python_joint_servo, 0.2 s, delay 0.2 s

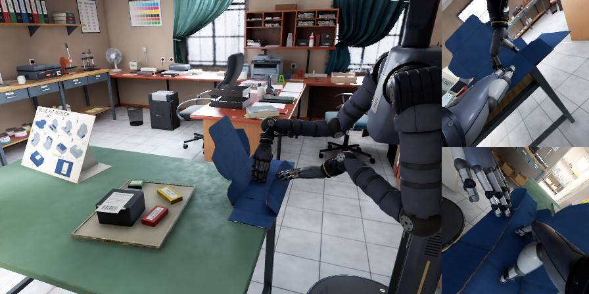R joints 26 20 -30 83 65 -81 -68, 487 -95 835, 2 4 -100, -4 100 4, 96, tips 14 -11 123, 21 104 125, 5 105 126, -12 107 121, -28 105 102. L joints -14 9 -55 115 -41 -62 48, 321 -36 825, 23 -5 -97, -95 21 -23, 30, tips 55 -104 74, 27 -143 97, 4 -155 100, -17 -145 97, -40 -123 85. Torso joints 781. Base. Camera 258 1043 1425, 33 -87 -37, -94 -35 -1
right.servo_j([0.447, 0.348, -0.520, 1.449, 1.130, -1.410, -1.193])
right.gripper.move(0.096)
right.move_thumb(0.014, -0.011, 0.123)
right.move_index(0.021, 0.104, 0.125)
right.move_middle(0.005, 0.105, 0.126)
right.move_ring(-0.012, 0.107, 0.121)
right.move_little(-0.028, 0.105, 0.102)
left.servo_j([-0.238, 0.163, -0.958, 2.002, -0.723, -1.089, 0.837])
left.gripper.move(0.030)
left.move_thumb(0.055, -0.104, 0.074)
left.move_index(0.027, -0.143, 0.097)
left.move_middle(0.004, -0.155, 0.100)
left.move_ring(-0.017, -0.145, 0.097)
left.move_little(-0.040, -0.123, 0.085)
torso.move(0.781)
base.move(0.000, 0.000, 0.000)

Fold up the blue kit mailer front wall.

right.servo_j([0.452, 0.338, -0.534, 1.413, 1.114, -1.407, -1.199])
right.gripper.move(0.086)
right.move_thumb(0.014, -0.005, 0.124)
right.move_index(0.021, 0.107, 0.124)
right.move_middle(0.003, 0.106, 0.127)
right.move_ring(-0.012, 0.108, 0.121)
right.move_little(-0.029, 0.105, 0.102)
left.servo_j([-0.241, 0.160, -0.956, 2.010, -0.702, -1.111, 0.821])
left.gripper.move(0.027)
left.move_middle(0.004, -0.149, 0.108)
torso.move(0.780)
